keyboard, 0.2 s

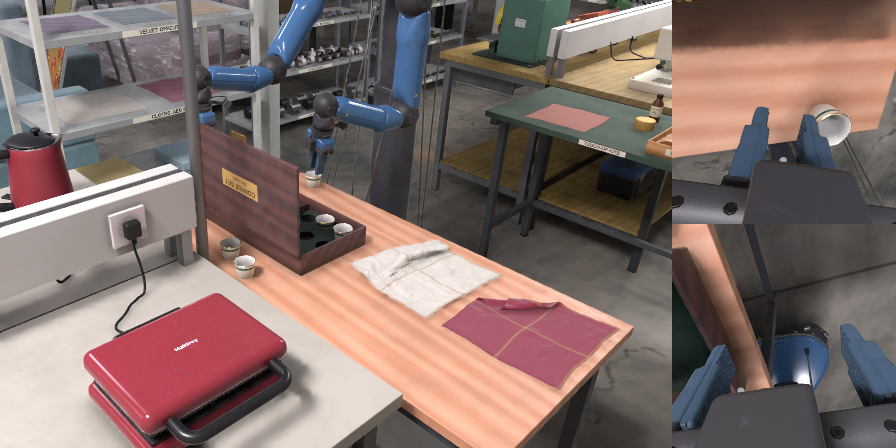R -394 765 1880, 0 100 0, -66 0 75, 94. L -35 814 1861, -11 98 17, -53 -20 82, 28. Base. Camera 927, 2 48 88, 100 -3 0

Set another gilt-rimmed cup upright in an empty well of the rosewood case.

L> d8 f6 w38 e2 z3
